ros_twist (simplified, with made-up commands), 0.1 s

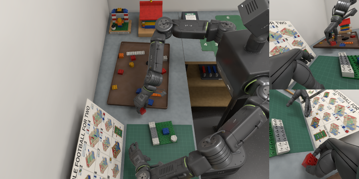R 540 0 73, 0 -1 -100, 84 55 0, 15, tips 13 20 104, 13 58 105, 6 37 55, -8 34 49, -18 33 45. L 577 229 66, -28 -51 -81, -56 78 -30, 81, tips 13 10 103, 18 -89 104, 3 -90 105, -11 -90 102, -24 -88 86. Base. Camera 626 634 1093, -5 -61 -79, -99 14 -5

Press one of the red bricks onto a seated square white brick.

right_twist: {linear: {x: -0.046, y: 0.192, z: -0.003}, angular: {x: 0.00, y: 0.01, z: -0.62}}
right_gripper: {position: 0.000}
right_thumb: {thumb_x: 0.000, thumb_y: 0.000, thumb_z: 0.000}
right_index: {index_x: 0.000, index_y: 0.000, index_z: 0.000}
right_middle: {middle_x: 0.000, middle_y: 0.000, middle_z: 0.000}
right_ring: {ring_x: 0.000, ring_y: 0.000, ring_z: 0.000}
right_little: {little_x: 0.000, little_y: 0.000, little_z: 0.000}
left_twist: {linear: {x: 0.000, y: 0.000, z: 0.000}, angular: {x: 0.00, y: 0.00, z: 0.00}}
left_gripper: {position: 0.081}
left_thumb: {thumb_x: 0.000, thumb_y: 0.000, thumb_z: 0.000}
left_index: {index_x: 0.000, index_y: 0.000, index_z: 0.000}
left_middle: {middle_x: 0.000, middle_y: 0.000, middle_z: 0.000}
left_ring: {ring_x: 0.000, ring_y: 0.000, ring_z: 0.000}
left_little: {little_x: 0.000, little_y: 0.000, little_z: 0.000}
cmd_vel: {linear: {x: 0.000, y: 0.000}, angular: {z: 0.00}}
